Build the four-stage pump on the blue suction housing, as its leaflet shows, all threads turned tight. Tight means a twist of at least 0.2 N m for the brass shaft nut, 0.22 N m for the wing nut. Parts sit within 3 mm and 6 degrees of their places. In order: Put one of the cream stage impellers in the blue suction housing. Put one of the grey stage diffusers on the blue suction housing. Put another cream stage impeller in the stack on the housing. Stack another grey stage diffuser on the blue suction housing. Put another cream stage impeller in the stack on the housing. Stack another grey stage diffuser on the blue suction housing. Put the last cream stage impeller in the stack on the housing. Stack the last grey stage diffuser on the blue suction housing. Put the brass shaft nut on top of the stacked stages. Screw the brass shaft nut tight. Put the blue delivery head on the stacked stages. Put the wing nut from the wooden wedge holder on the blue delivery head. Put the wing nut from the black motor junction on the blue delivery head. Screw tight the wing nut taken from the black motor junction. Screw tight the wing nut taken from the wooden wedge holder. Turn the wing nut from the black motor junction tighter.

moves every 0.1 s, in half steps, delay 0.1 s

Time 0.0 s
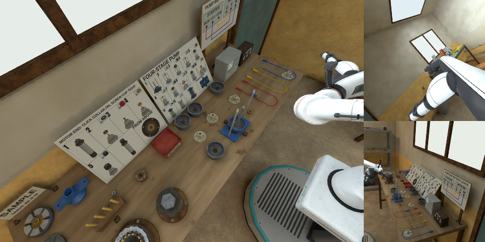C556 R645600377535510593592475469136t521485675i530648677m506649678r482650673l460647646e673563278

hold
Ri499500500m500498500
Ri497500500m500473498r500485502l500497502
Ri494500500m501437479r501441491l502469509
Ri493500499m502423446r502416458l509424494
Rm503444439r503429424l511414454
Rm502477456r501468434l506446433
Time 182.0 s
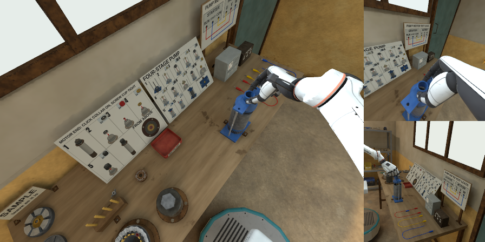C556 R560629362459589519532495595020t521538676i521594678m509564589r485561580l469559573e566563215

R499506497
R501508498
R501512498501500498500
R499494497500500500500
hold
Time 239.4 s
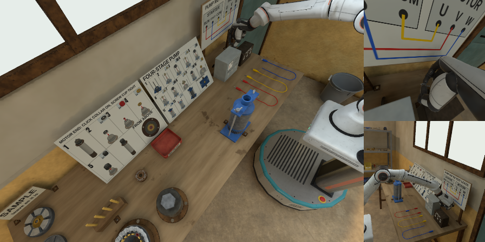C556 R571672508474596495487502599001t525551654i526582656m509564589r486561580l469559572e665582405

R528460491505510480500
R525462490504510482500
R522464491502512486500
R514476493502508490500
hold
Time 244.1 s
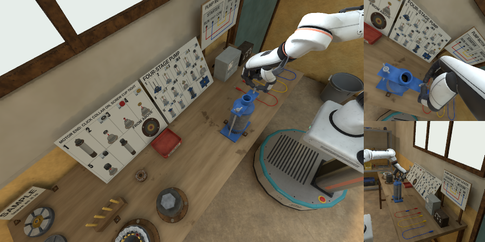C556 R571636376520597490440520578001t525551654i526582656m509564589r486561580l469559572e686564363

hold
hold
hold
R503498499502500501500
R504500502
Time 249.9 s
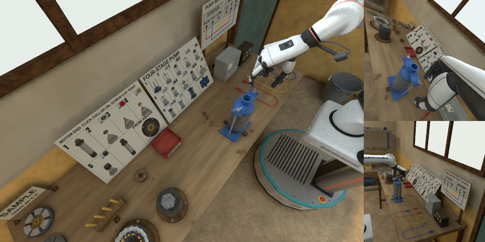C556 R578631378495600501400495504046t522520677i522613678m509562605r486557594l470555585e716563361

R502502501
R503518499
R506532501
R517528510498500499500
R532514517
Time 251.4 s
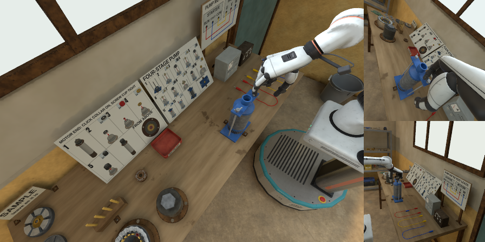C556 R579637371496600500400496504044t522520677i523609678m509562605r486557594l470555585e719564362

R499498544i499505500
R515498543i499505500
R532498531i498503500
R542498513i498500499
R545500490i498497499
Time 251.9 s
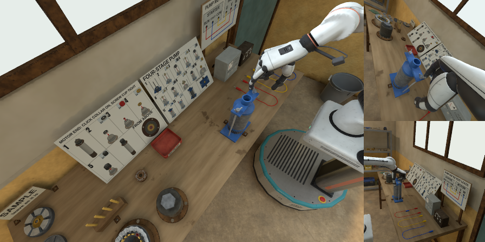C556 R582637380495600500400495504049t521520677i522619678m509562605r486557594l470555585e717564360

R537500473i499494499
R519498460i501492500
R496498456i502492500
R474498461
R460500477i502498501
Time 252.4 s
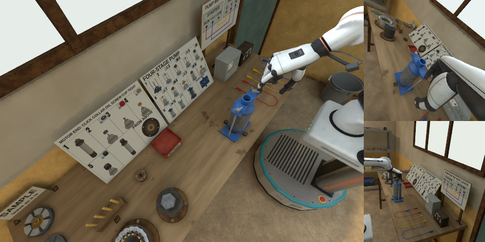C556 R586637372495600500400495505045t521520677i520610677m509562605r486557594l470555585e725565360

R458500500i501502501
R464500521i501504501
R478500536i500506501
R495500544i500507500
R516498541i499506500
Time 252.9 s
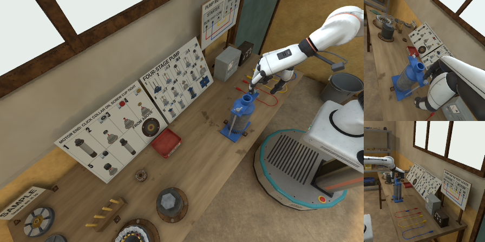C556 R578637375496600500400496504045t522520677i523611679m509562605r486557594l470555585e716563362

R531498532
R542498515i498500500
R545500499i498497500
R529500494i499495500
Ri500493500
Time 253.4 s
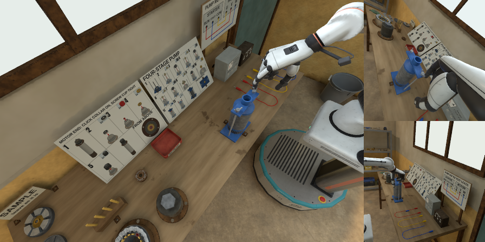C556 R586637379494600500400494504049t521520677i520619678m509562605r486557594l470555585e722565359

R503498499i501493499
Ri501493499
hold
Ri501496500
hold
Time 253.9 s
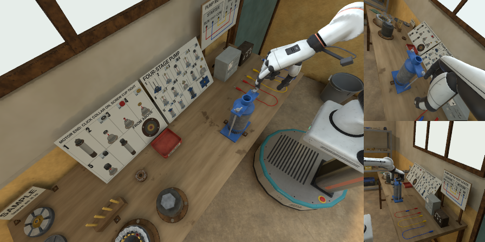C556 R586637379495600500400495504046t521520677i520612677m509562605r486557594l470555585e723565359

R506500487i502498500
R511500468i502499501
R503498457
R486498460i501500501
R468500474i501502500
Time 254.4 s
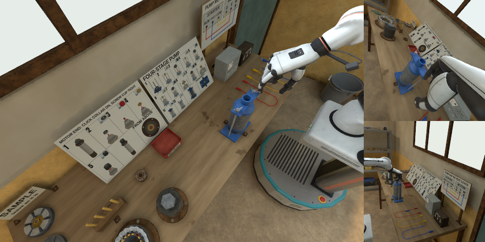C556 R587637373495600500400495505044t522520677i522608678m509562605r486557594l470555585e725565360

R458500491i500505500
R461500513i500507500
R470500530i499508500
R489498541
R506498545i498505500
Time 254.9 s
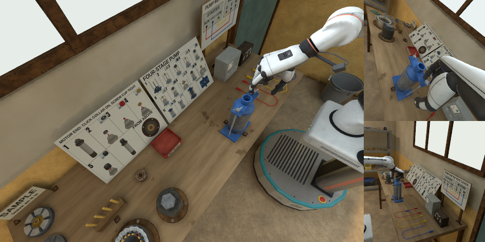C556 R578637374496600500400496504045t522520677i523612678m509562605r486557594l470555585e716563362

R524498538i498504500
R537500524i498501500
R543498503i499498500
R543498483i499495500
R529498467i500493500
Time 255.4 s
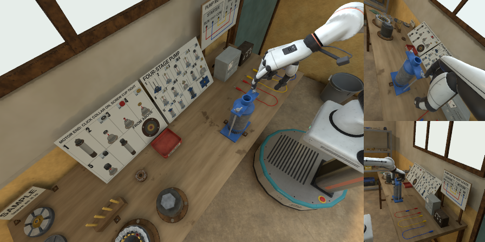C556 R585637379495600500400495504050t521520677i520620678m509562605r486557594l470555585e721564359

R510500456i501492500
R486500458i502493500
R469500468
R458498487i502500500
R459500507
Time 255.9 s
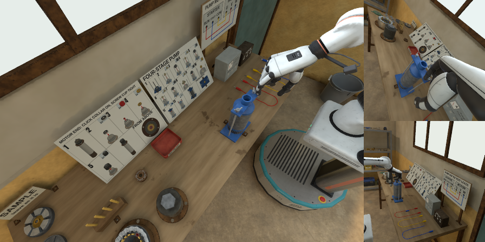C556 R583637370495600501400495505044t521520677i521608678m509562605r486557594l470555585e723565361

R469500528i501505500
R486500540i500506500
R502498543i499506500
R518498537i498505500
R528498524i498503500
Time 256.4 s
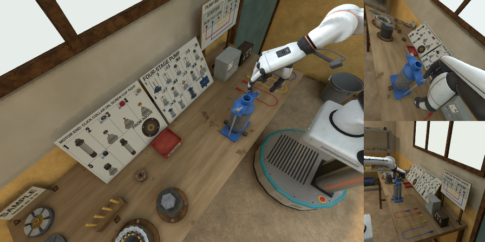C556 R578637378495600500400496504047t522520677i523614678m509562605r486557594l470555585e715563361

R532498511
R531500499i499497500
R526500492i499495500
R521498488i500493500
R517498484i501491500
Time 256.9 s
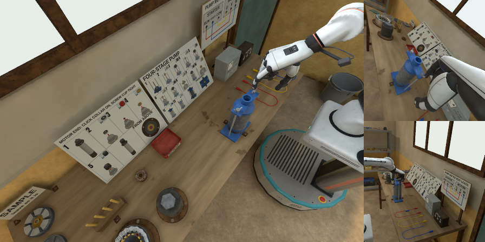C556 R585637379495600500400495504049t521520677i520620678m509562605r486557594l470555585e722565359

R511498481i502490500
R506500483i503490500
R504500486i503492500
hold
Ri502497501
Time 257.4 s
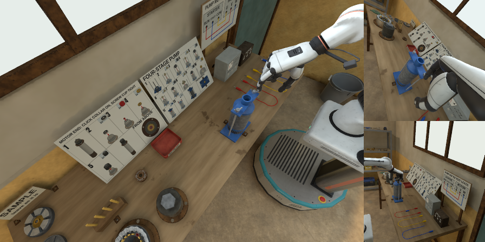C556 R587637376495600500400495505044t521520677i521609678m509562605r486557594l470555585e725565360

Ri501501501
Ri501503501
R499498502i501504500
R500494504i501505500
R500478504i500506500
R498460499i500506500
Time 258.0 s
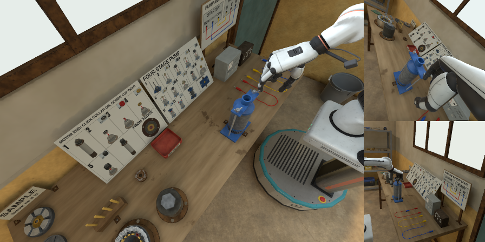C556 R587636376495600500400495504044t522520677i523608678m509562605r486557594l470555585e725565360

R483452485500506500500i499503500
R462456469500516500500i499501500
R443468451500524500500
R434480442500530500500i500499500
R430492438499532502500i500499500
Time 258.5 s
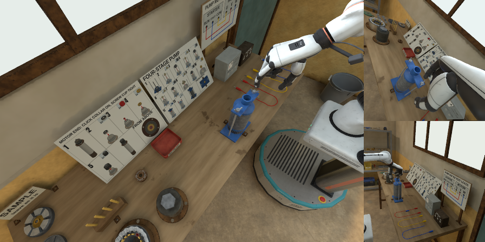C556 R579626370495600501401495515046t521520677i522614678m509562605r486557594l470555585e719564363

R429504435499532502500
R437516442499532502500
R443526451499530502500
R456526462499526502500
R469522472499520502500
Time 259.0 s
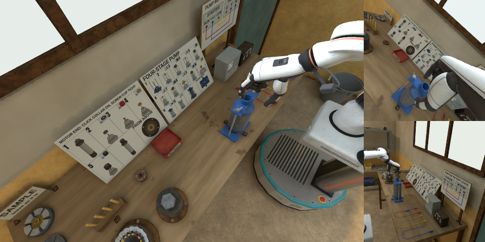C556 R561628354496600502411495545046t521520677i522613678m509562605r486557594l470555585e697562363

R485512484499512502500
R495504496
hold
hold
R504516502
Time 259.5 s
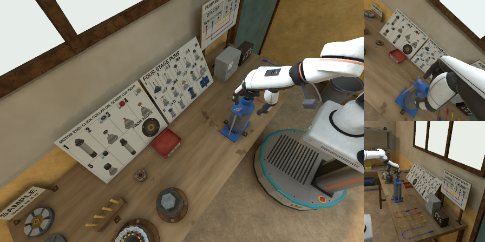C556 R556632350496600503416495553046t521520677i522613678m509562605r486557594l470555585e690563361

R507530503
R520528500500498500500
R535512492
R535502477
R526500464
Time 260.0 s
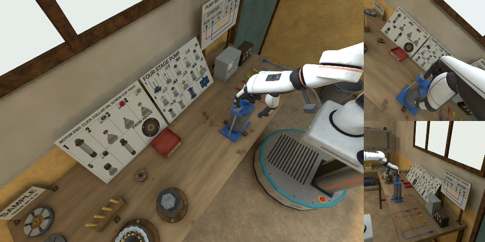C556 R560637350496600503415495553046t521520677i521613678m509562605r486557594l470555585e694563362

R503500457498500499500
R483500457i502496500
R464498474
R455498497i502499500
R460500519i501502500
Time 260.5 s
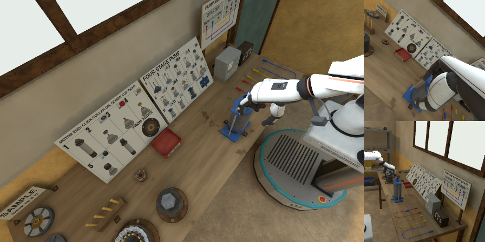C556 R559637341495600503416495553045t521520677i521610678m509562605r486557594l470555585e690563360

R475500535i500503500
R497498545i499505500
R514498544
R531498532i499505500
R542498518i499503500
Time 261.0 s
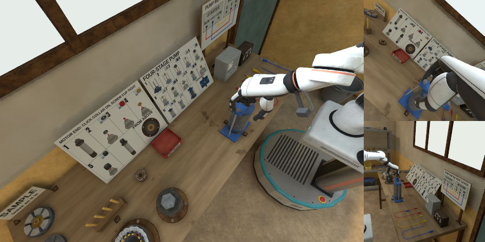C556 R554637348496600502415496552046t522520677i523612678m509562605r486557594l470555585e688563360

R545498494i498500500
R537498473
R520498458i499495500
R499498455i501493500
R475500464i502493500
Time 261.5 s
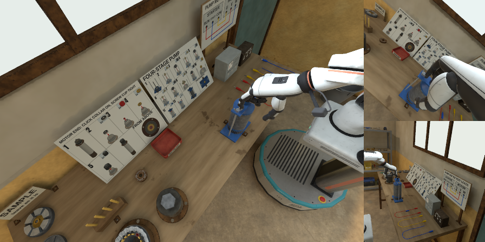C556 R563637346495600502416495553049t521520677i519618678m509562605r486557594l470555585e695563362

R460500477
R455500501i502499500
R463500522
R481498540i501503500
R500498547i500505500
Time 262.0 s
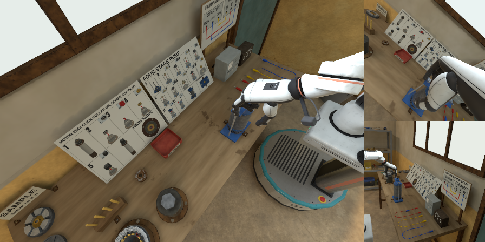C556 R554637342496600503415495553044t522520677i522608678m509562605r486557594l470555585e686564359

R520498542i500506500
R534498531i499505500
R543498512i498503500
R545498490i498500500
R532498469i498497500
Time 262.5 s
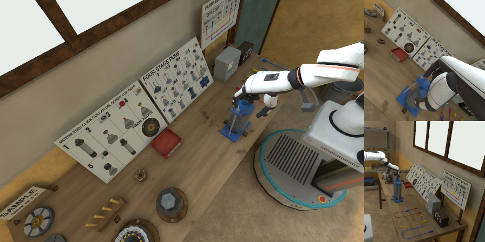C556 R559637350495600502415495552048t522520677i522617678m509562605r486557594l470555585e693563362

R519498460i499494500
R507498470i501493501
Ri502493501
R501500498i502495500
R502500501
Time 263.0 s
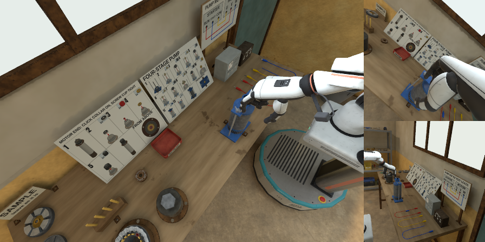C556 R563637344495600503416495553046t521520677i520613678m509562605r486557594l470555585e695563362

R498500499i502498500
R486500487i501500500
R471500477i501501500
R459500488i501503500
R456500508
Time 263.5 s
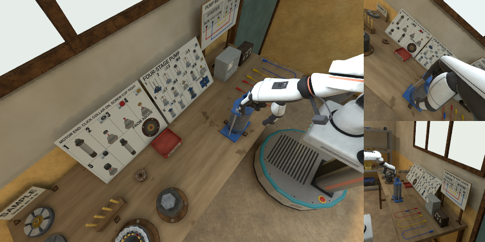C556 R560637341496600502415495553044t522520677i522609678m509562605r486557594l470555585e691563360

R468498529i500506500
R486498540i499506500
R506498543i499507500
R525498541
R536498526i499505500
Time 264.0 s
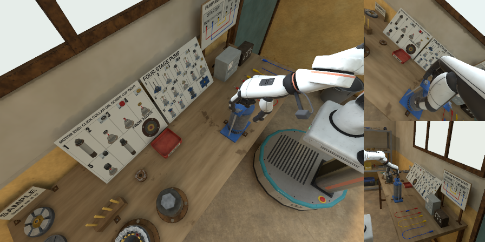C556 R554637347496600502415496552045t522520677i523612678m509562605r486557594l470555585e687564360

R544498510i498502500
R541498484i498498500
R530498465
R510498456i500493500
R490498456i502492501
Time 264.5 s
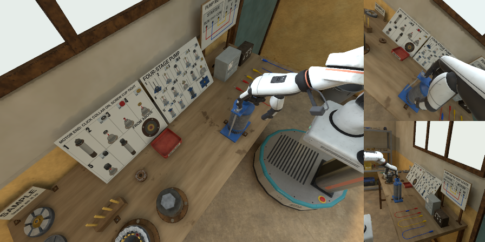C556 R563637347495600502415495553050t521520677i519620678m509562605r486557594l470555585e695563362

R467500467i503492501
R453502487i503495500
R457500511i502499500
R472498531500498500500i501503500
R490496544i500505500
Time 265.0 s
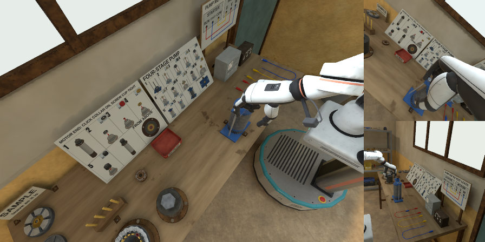C556 R555637341496600503415495553043t522520677i522607678m509562605r486557594l470555585e686564359

R507498545i499506500
R523498535i499507500
R534498522
R536498508i498502500
R531498495
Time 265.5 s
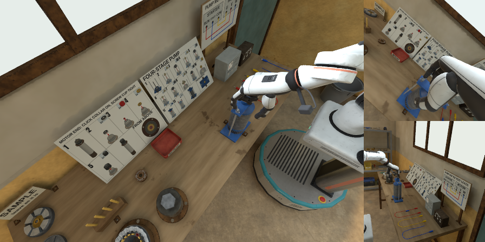C556 R557637350496600502415495552048t522520677i522616678m509562605r486557594l470555585e691563361

R525498485i499497500
R518498480i499494500
R512498479i500491500
R507498477i501489500
R503500479i502486500
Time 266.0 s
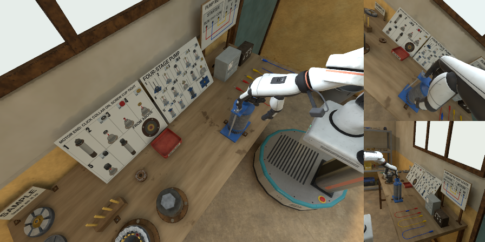C556 R562637347495600503415495553051t521520677i519622678m509562605r486557594l470555585e695563362

R500500482i504485500
Ri505483500
Ri505482499
Ri506480499
Ri507479499
